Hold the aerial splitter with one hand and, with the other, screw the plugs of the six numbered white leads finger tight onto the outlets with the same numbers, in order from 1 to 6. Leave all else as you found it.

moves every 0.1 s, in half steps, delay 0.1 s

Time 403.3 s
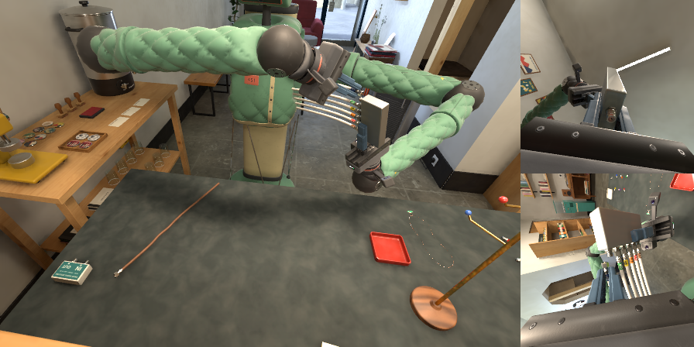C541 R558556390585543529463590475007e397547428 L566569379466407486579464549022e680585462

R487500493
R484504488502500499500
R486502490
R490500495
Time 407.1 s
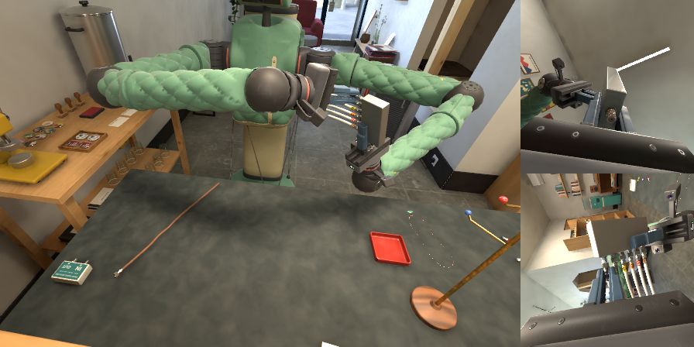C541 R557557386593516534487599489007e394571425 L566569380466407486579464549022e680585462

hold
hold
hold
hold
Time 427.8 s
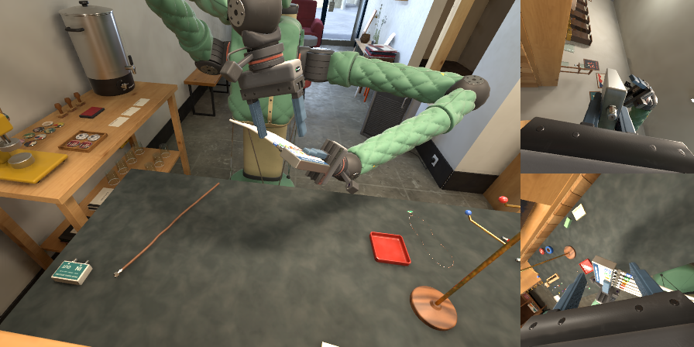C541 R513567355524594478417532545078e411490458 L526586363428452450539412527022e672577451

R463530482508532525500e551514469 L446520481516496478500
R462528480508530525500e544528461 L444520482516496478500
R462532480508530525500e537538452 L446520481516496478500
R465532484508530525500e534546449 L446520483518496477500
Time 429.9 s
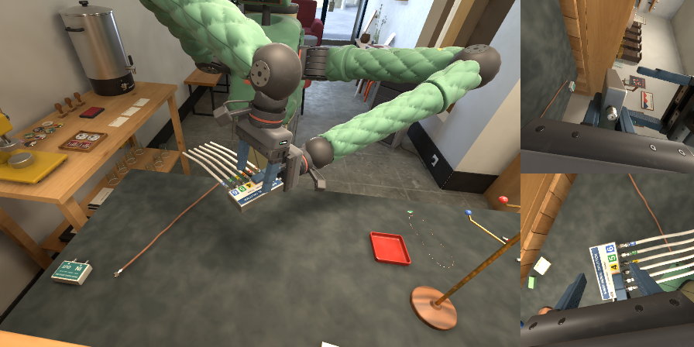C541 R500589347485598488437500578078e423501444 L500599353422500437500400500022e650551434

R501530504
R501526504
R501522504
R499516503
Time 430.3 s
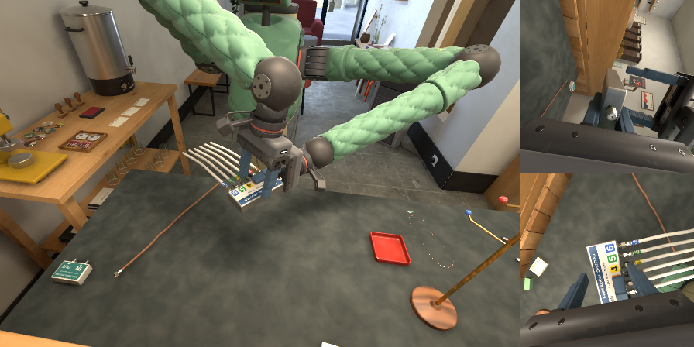C541 R500595348485598488437500578070e424503443 L500599352422500437500400500022e650551434

hold
hold
hold
R499496503500500500460
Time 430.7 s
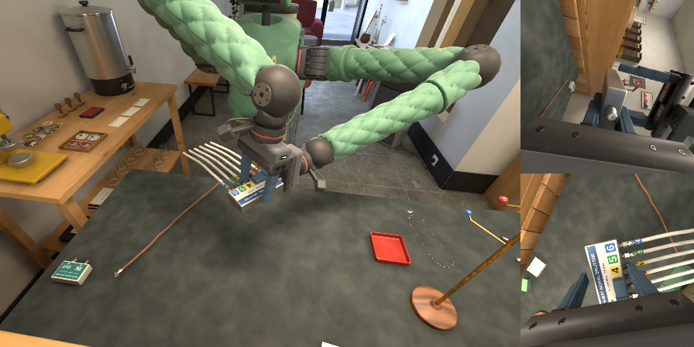C541 R500597348485598488437500578070e424504442 L500599353422500437500400500022e650551434

R499498503500500500460
R499498503500500500460
R497496503498500501460
R499496503498500501490
R499496503500500500490
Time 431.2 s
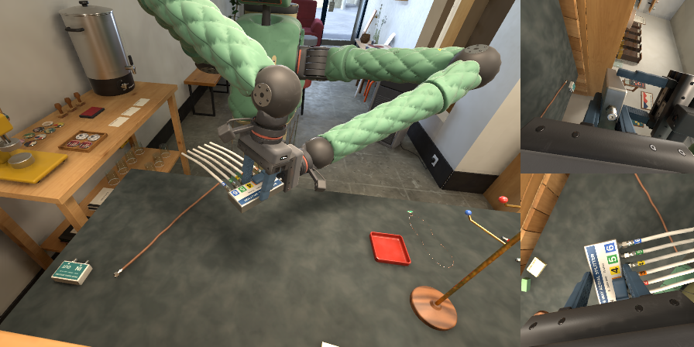C541 R500597348484598488437500578055e424503442 L500599352422500437500400500022e650551434

R499496503499500498490
hold
hold
hold
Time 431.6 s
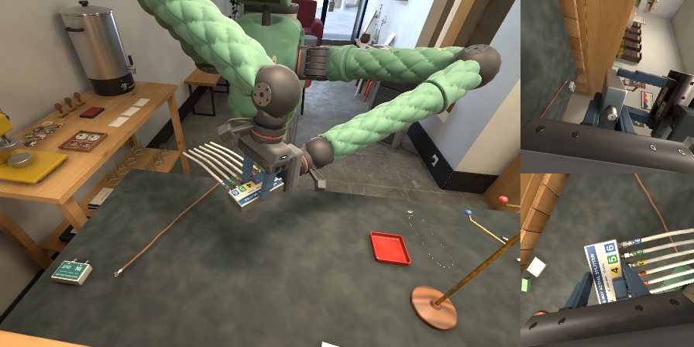C541 R500597348485598488437500578055e424504442 L500599353422500437500400500022e650551434

hold
hold
L499496503500500500528
hold
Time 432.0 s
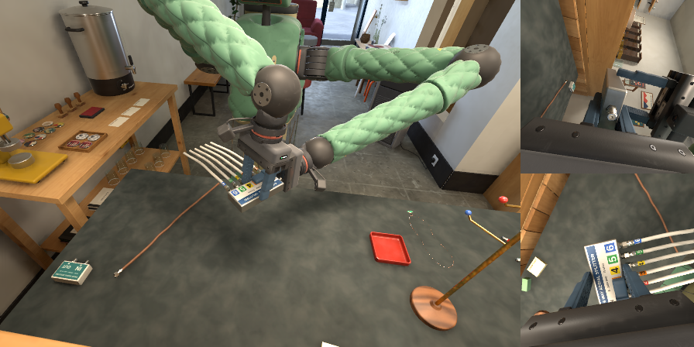C541 R500597348485598488437500578055e424504442 L500599353422500437500400500022e650551434

L497496503
hold
hold
hold
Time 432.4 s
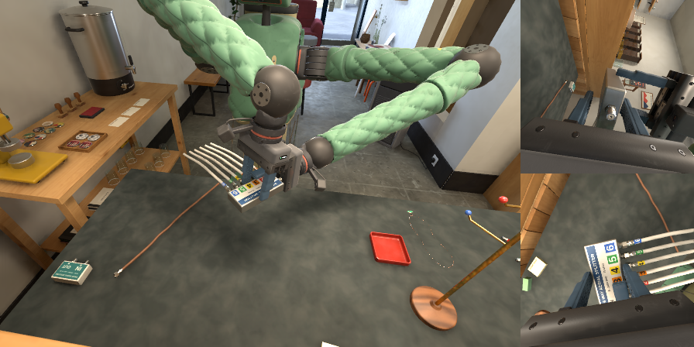C541 R500597348485598487437501578055e424504442 L500599353422500437500400500050e650551434

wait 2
L511496513
R496496501 L524496524
R491496497 L538496534
R482494491 L546496540
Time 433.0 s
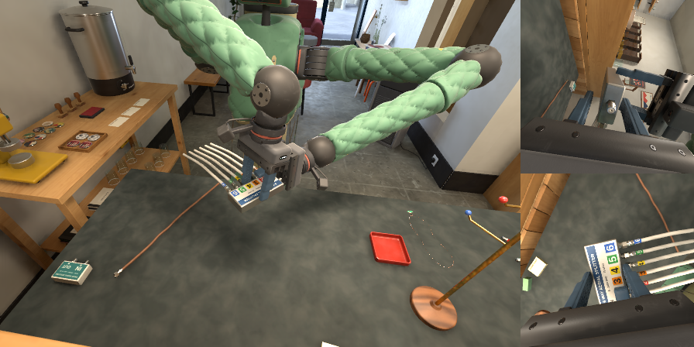C541 R500598347485598487437501578055e424504442 L502599355422500437500400500050e653552436

R471496482 L552494546
R466498477501496502500 L554488550
R464500478501488502500 L559476553
R466502479500478500500 L563466553
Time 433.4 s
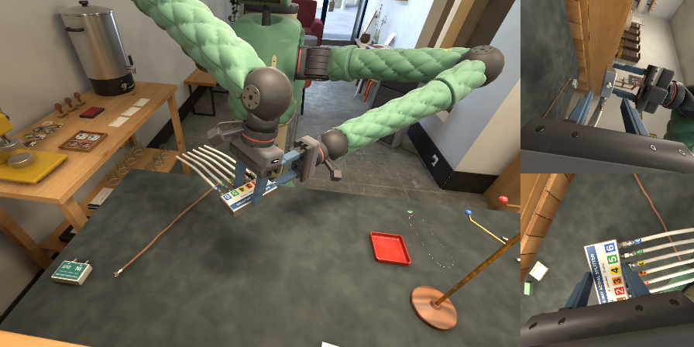C541 R496598344485598487437500577055e421505441 L513598363422500437500400500050e664554446

R467504481500470500500 L556464550e553510567
R467506481500464500500 L545466542
R467510483500462500500 L522478524
R467510483500462500500 L507490508
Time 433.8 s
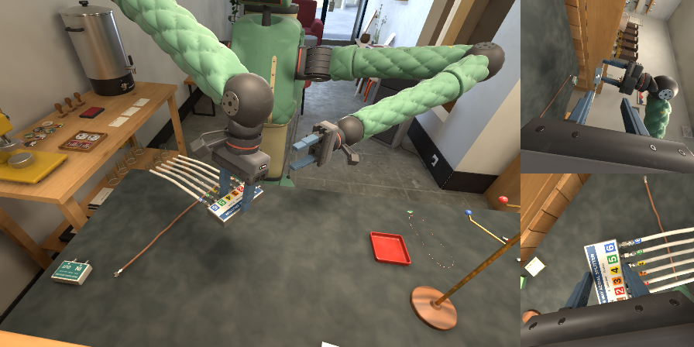C541 R489599339488598484423500563055e414510440 L525592373422500437500400500050e676555461

R469510482501460502500e480534483
R469510482501460502500
R472508484500460500500
R469510482500462500500
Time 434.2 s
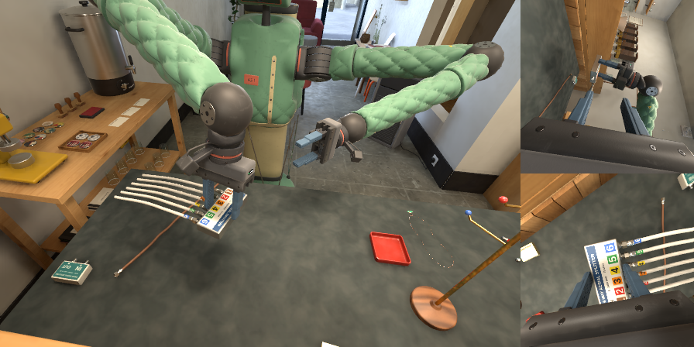C541 R483602335492598482408500539055e407514439 L526591373422500437500400500050e677555463

R464518474498462501500
R463528461500462500500
R458536448500460500500 L499498503
R458544440500460500500
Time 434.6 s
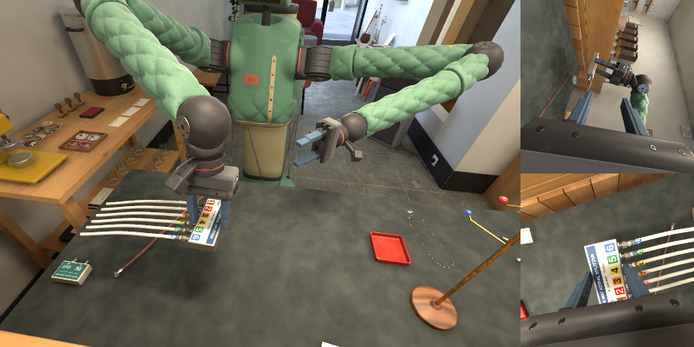C541 R477607329498598480401500512055e400523437 L526591374422500437500400500050e677555463

R458548440498462501500
R458548442498466501500
R467546454498472501500e515568468
R475546466498480501500e520558471
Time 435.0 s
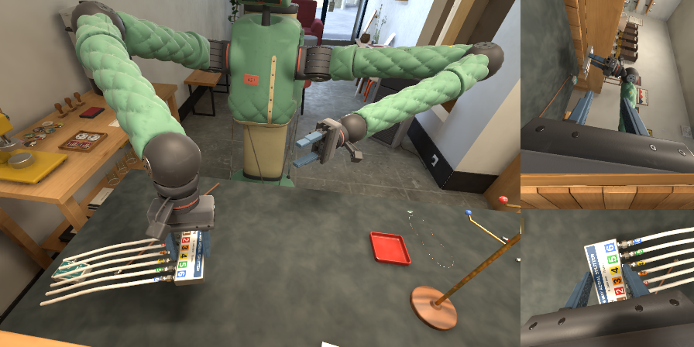C541 R468617316503598481401500485055e397537432 L526591374422500437500400500050e677556463

R488544483498488501500
R496546493
R499546496501498502500
R497546497501498502500
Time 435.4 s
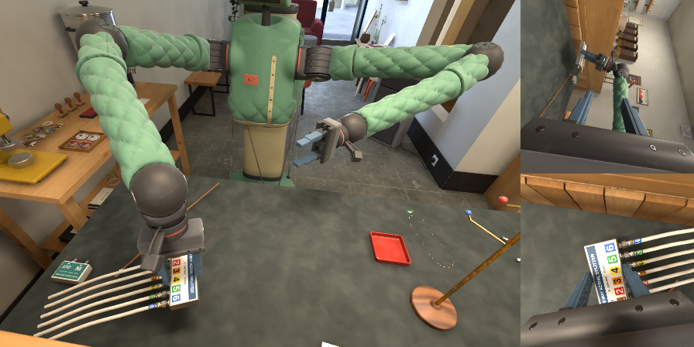C541 R465628311506598481403501475055e398544429 L526591374422500437500400500050e677556463

R497546497
R499544498498498501500
R499534498
R500526500500498500500
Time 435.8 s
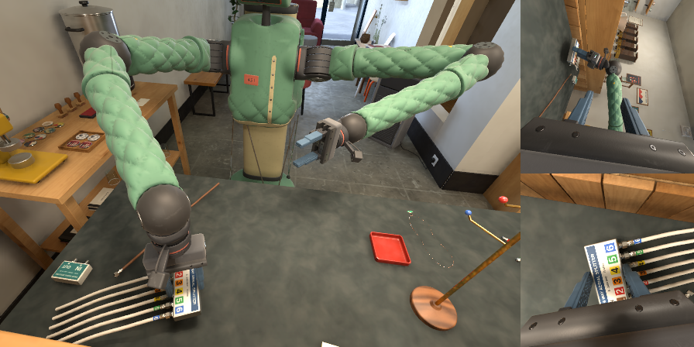C541 R465638309505598481404500474055e399550426 L526591374422500437500400500050e677556463

R498514501
hold
R499494503498500501500
hold
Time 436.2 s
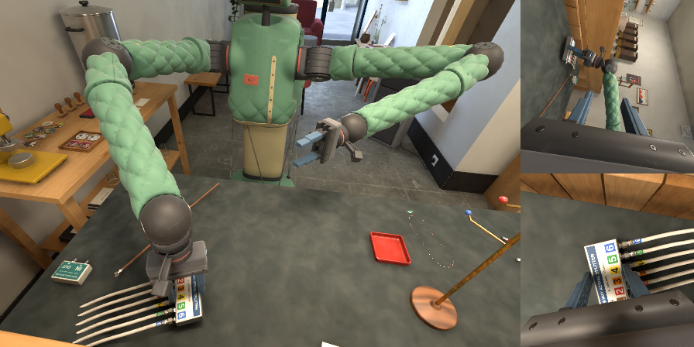C541 R465643309506598481404501473055e399553426 L526591374422500437500400500050e677556463

hold
R497494503
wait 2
R499492503
hold
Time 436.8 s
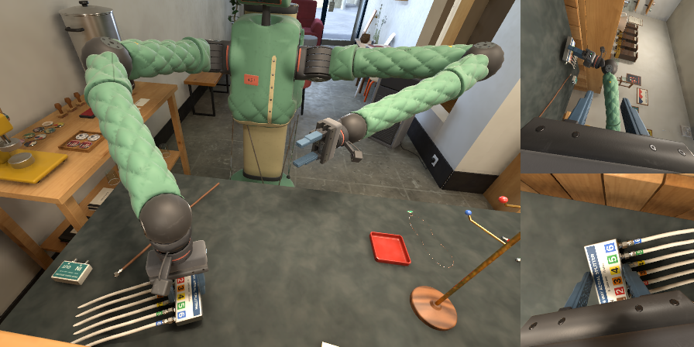C541 R465643309506598481404500473055e399553426 L526591374422500437500400500050e677556463

hold
hold
R499500503
R499504503
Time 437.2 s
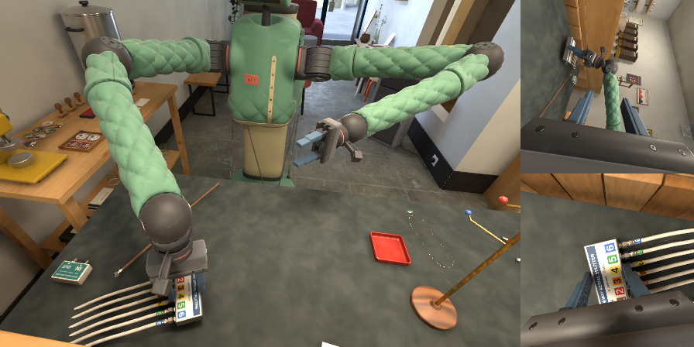C541 R465642309506598481404500473055e399553426 L526591374422500437500400500050e677556463

R499508503
R501510502
R501512504
R501514504
